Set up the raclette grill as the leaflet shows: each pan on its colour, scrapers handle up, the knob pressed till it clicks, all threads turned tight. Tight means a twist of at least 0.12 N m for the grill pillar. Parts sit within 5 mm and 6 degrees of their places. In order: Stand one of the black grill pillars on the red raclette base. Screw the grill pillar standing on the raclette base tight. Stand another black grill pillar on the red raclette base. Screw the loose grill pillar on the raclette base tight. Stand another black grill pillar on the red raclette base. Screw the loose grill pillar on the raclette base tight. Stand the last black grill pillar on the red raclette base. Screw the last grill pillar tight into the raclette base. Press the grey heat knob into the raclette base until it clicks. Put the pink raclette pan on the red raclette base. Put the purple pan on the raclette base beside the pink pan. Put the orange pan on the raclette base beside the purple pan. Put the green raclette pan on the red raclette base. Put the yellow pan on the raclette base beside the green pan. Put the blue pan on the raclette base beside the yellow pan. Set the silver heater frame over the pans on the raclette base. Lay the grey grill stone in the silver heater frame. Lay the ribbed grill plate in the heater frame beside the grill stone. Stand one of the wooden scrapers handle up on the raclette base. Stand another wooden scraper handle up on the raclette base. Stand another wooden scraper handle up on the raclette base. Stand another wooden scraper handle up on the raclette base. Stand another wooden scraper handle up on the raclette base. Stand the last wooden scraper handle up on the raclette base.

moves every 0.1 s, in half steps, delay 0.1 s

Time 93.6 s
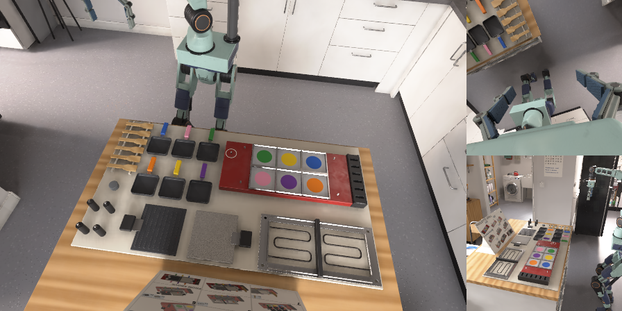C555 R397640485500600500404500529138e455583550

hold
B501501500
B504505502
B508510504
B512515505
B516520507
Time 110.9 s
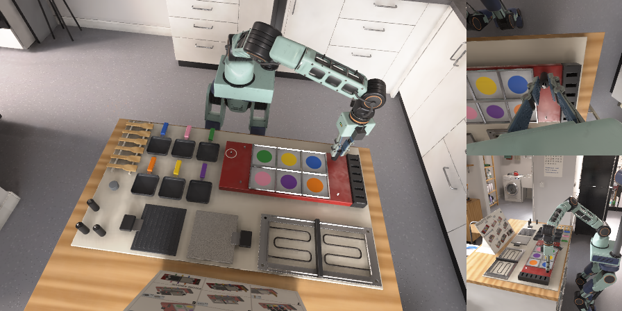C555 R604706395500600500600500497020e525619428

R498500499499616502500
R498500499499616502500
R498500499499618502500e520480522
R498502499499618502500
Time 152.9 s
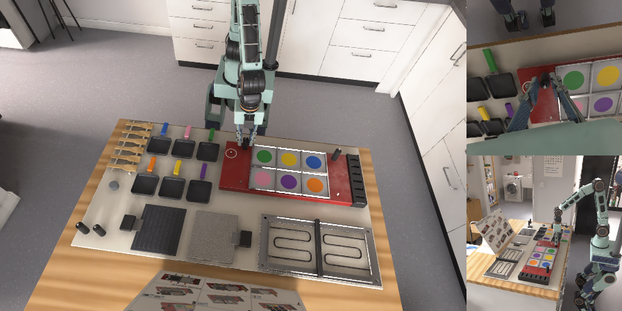C555 R517707407500600500600500500029e509585477

R500500500500482500500e458506498
R501500498498486499484e469504498
hold
hold
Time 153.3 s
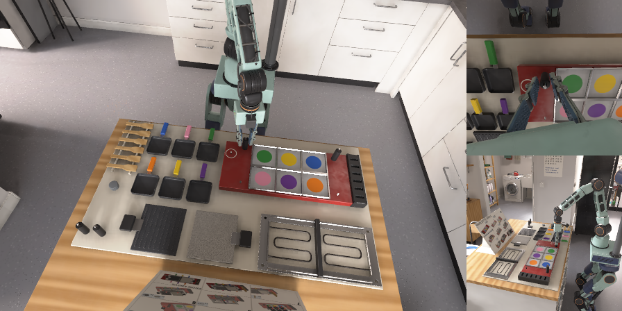C555 R517707407499600500599501513027e501586477

hold
hold
hold
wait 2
R500500500501538498490
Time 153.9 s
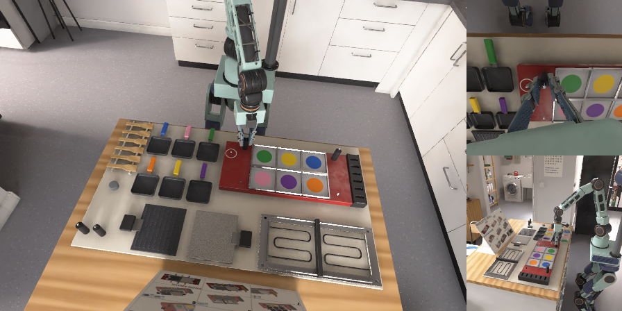C555 R518707407499600500599501513020e501585476

R500500500501576498500
R500500500500598500500
R500500500500610500500
R500500500500614500500
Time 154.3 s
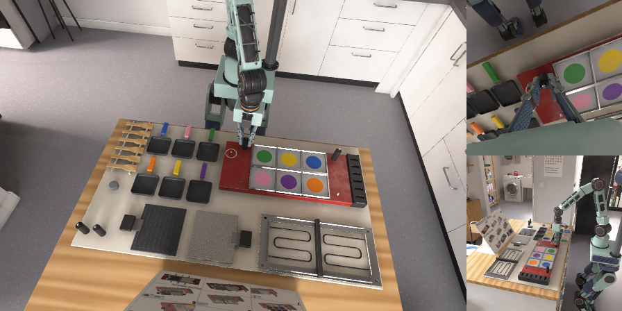C555 R518707407500600500594500465020e503585477

R500500500500618500500
R500500500500618500500
R500500500500616500500
R500500500500618500500
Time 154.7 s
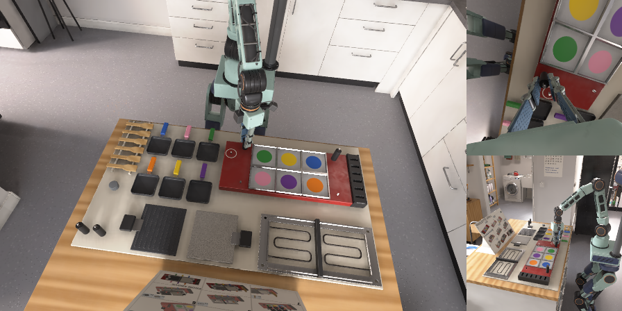C555 R518707407500600500533500406020e506585477

R500500500500618500500
R499500502500616500500
R499500502500618500500
R500500500500616500500
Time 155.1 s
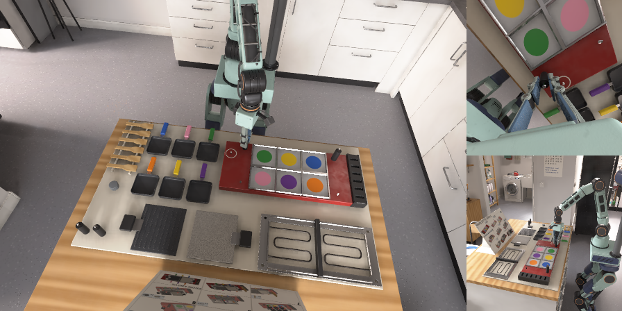C555 R518707407500600500447500415020e508584477

R500500500500616500500
R500500500500616500500
R499500502500618500500
R499502502500616500500
